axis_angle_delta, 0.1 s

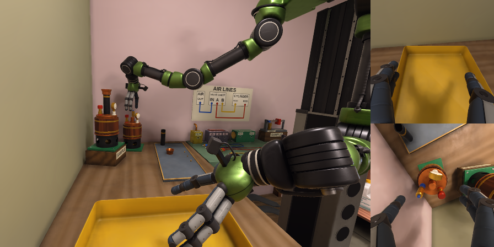R 668 -548 250, 4 -2 -100, 33 95 0, 108, tips 0 -63 145, 12 62 147, -12 62 146. L 565 267 150, 81 -12 -58, -16 -99 -3, 126, tips 0 75 145, 12 -74 147, -12 -74 147. Base. Camera 640 551 361, -25 -95 -18, -97 25 6

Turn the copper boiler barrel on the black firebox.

right position: 0.0 0.0 -2.2; rotation: -0.05 -0.11 -0.99 3.6; gripper: 10.8; thumb: 0.0 0.1 0.1; index: 0.0 0.0 0.0; middle: 0.0 0.0 0.0
left position: 0.0 0.0 0.0
base: 0.0 0.0 0.0
